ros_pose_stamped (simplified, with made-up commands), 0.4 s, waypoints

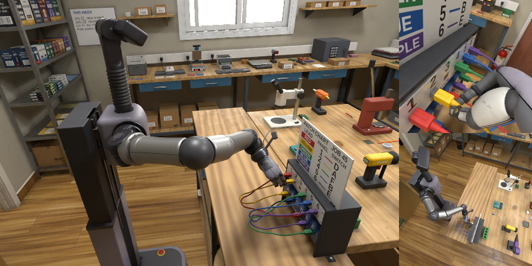R 600 -225 164, 57 0 -82, 0 -100 0, 0, tips 13 31 104, 14 45 106, 5 36 59, -8 34 53. Base. Camera 251 -867 737, 8 88 -47, 99 -11 -4
pose: {position: {x: 0.6003, y: -0.2249, z: 0.1637}, orientation: {x: 0.954, y: 0.002, z: 0.299, w: 0.001}}
gripper: {position: 0.0000}
thumb: {thumb_x: 0.0127, thumb_y: 0.0313, thumb_z: 0.1042}
index: {index_x: 0.0137, index_y: 0.0447, index_z: 0.1057}
middle: {middle_x: 0.0054, middle_y: 0.0364, middle_z: 0.0592}
ring: {ring_x: -0.0081, ring_y: 0.0338, ring_z: 0.0527}
base: {forward: 0.0000, left: 0.0000, turn_left: 0.000}

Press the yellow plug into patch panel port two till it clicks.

pose: {position: {x: 0.6091, y: -0.2221, z: 0.1653}, orientation: {x: 0.954, y: 0.002, z: 0.299, w: 0.000}}
gripper: {position: 0.0003}
thumb: {thumb_x: 0.0139, thumb_y: 0.0453, thumb_z: 0.0994}
index: {index_x: 0.0166, index_y: 0.0290, index_z: 0.0994}
middle: {middle_x: 0.0055, middle_y: 0.0365, middle_z: 0.0556}
ring: {ring_x: -0.0081, ring_y: 0.0338, ring_z: 0.0500}
base: {forward: -0.0001, left: 0.0000, turn_left: 0.000}
